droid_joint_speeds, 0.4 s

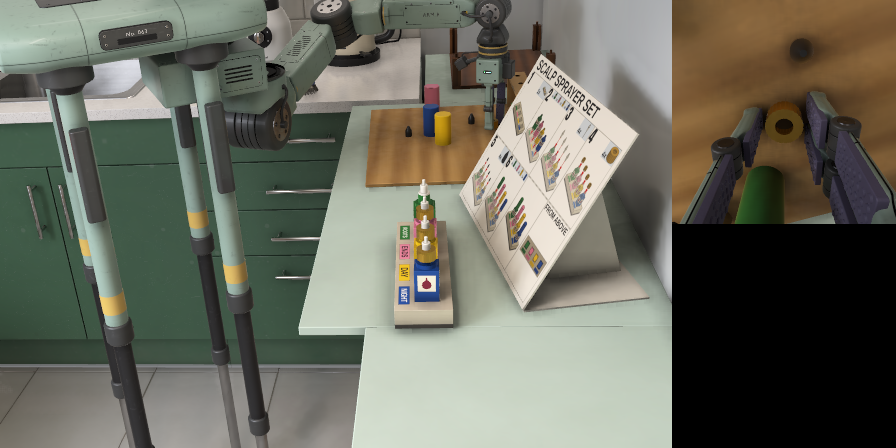R joints -44 110 88 88 -110 -93 3, 771 -25 928, 0 0 -100, 75 66 0, 33. Torso joints 604. Base. Camera -245 -1577 1585, 33 83 -44, 91 -40 -7

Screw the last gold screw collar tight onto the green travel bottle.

[0.00, 0.00, 0.00, 0.00, 0.00, 0.00, 0.00, 1.00, 0.000, 0.000, 0.000, 0.000]
